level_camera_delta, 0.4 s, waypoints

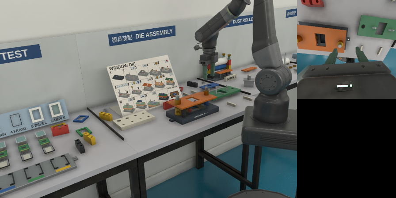R 303 410 1388, 0 100 1, 72 0 69, 58. Base. Camera 600, -2 35 94, 100 7 0

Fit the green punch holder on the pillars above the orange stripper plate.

R526512536499465500509 B500500500
